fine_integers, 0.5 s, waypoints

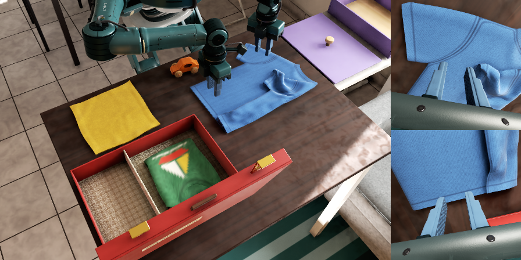R 439 -111 72, 7 -1 -100, 100 -5 7, 30. L 383 135 71, 7 3 -100, 93 36 7, 28. Base. Camera 1060 -591 924, -49 32 -81, 55 83 0
43938,-11103,7230,22403,21237,639,3015,38323,13454,7060,17513,25550,932,2799,0,0,0

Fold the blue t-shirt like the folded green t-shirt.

43213,-11067,8883,22499,21324,473,3015,37864,13630,8469,17593,25654,676,3099,-12,2,-1
